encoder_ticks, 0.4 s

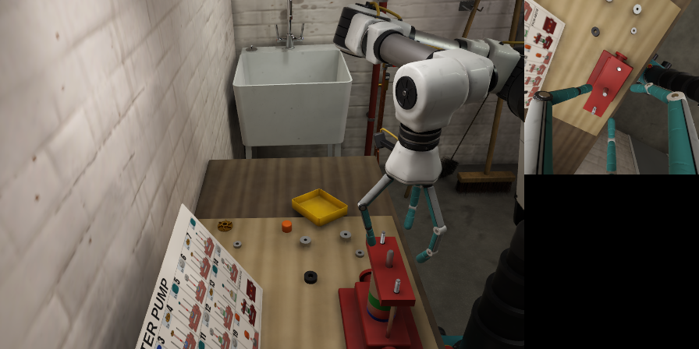R joints 109 5 -83 116 108 -91 -70, 366 160 259, 0 0 -100, -100 -2 0, 84, tips 0 -49 200, 42 24 199, -42 24 200. Torso joints 335. Camera 560 731 788, 7 -83 -56, -100 -5 -5
3290,2106,1107,3364,3281,1016,1257,84,0,-49,200,42,24,199,-42,24,200,335

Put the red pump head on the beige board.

3283,2105,1099,3364,3271,1020,1256,96,0,-55,199,47,27,199,-47,27,200,335
